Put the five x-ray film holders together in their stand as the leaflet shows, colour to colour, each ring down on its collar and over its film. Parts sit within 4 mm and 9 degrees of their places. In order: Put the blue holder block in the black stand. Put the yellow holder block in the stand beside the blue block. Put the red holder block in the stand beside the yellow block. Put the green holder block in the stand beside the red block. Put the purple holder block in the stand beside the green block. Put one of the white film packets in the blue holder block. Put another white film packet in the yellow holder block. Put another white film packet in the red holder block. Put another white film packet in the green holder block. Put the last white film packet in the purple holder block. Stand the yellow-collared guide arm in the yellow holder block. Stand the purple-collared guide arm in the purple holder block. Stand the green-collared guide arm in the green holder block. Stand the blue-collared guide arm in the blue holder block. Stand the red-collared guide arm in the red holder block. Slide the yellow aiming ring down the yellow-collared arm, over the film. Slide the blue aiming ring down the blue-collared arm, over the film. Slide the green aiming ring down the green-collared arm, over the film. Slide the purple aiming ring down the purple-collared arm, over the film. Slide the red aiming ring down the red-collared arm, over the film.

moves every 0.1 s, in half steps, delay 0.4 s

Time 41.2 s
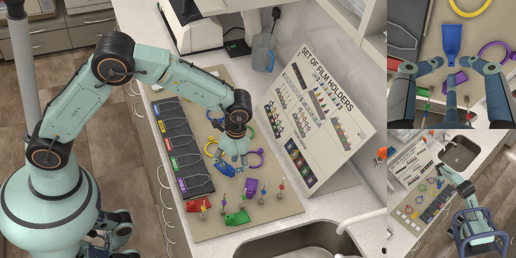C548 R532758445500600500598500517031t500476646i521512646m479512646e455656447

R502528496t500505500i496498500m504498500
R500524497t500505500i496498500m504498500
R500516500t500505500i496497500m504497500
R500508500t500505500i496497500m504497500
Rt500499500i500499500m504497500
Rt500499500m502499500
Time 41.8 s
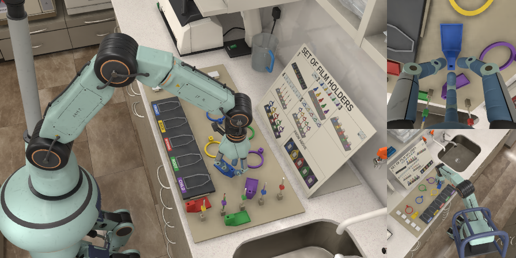C548 R532762445500600500599500517023t500481646i517510647m483510647e457658446

Rt500505497i494496496m505497497
Rt500510496i488493494m509495495
R500498500t500510496
R498480504
R495462510500496500500i490493495
R482458530500486500500
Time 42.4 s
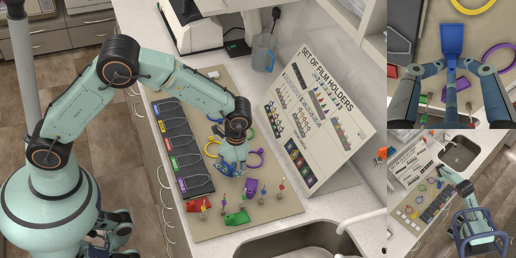C548 R532765444500600500599500517013t500485647i514508647m488506646e458658446

R468464554500476500500
R453478579500466500500
R441492598499458501500
R436500605500454503500i490492494m509495495
R436502605501454501500t500509495i489491493m510494494
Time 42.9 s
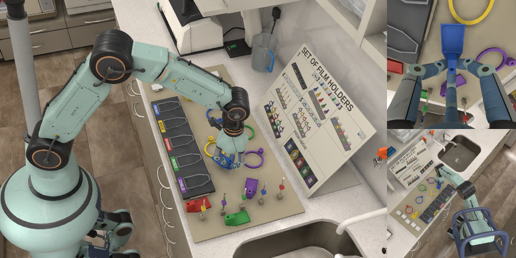C548 R530758449500600500597500523012t500487646i513508647m489506646e454655447

R438504604501454501500t500511495i487490492m511494493
R438504607500454503500m512494493
R439502605500456503500
R436504605501454504500m511494494
R438504604503454503500
